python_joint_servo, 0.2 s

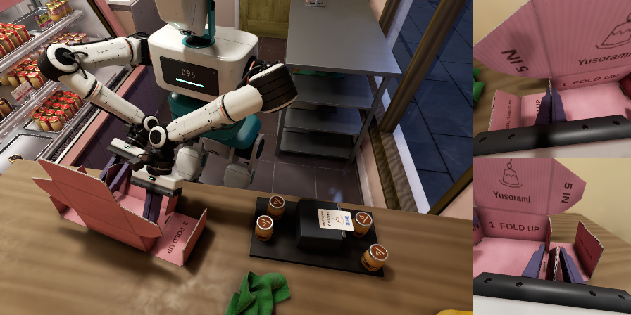R joints 109 10 -144 133 -162 97 149, 494 -134 51, 93 -7 -35, -7 -100 0, 38. L joints 121 17 -128 109 -112 58 101, 559 89 76, 62 4 -79, 3 -100 -4, 2. Torso joints 287. Base. Camera 811 452 767, -63 -27 -73, -40 91 1
right.servo_j([1.895, 0.177, -2.521, 2.318, -2.826, 1.689, 2.598])
right.gripper.move(0.038)
left.servo_j([2.116, 0.301, -2.239, 1.902, -1.957, 1.007, 1.759])
left.gripper.move(0.002)
torso.move(0.287)
base.move(0.000, 0.000, 0.000)

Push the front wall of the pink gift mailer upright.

right.servo_j([1.961, 0.307, -2.448, 2.284, -2.754, 1.448, 2.420])
left.servo_j([2.115, 0.269, -2.244, 1.879, -1.924, 1.034, 1.725])
left.gripper.move(0.000)
torso.move(0.285)
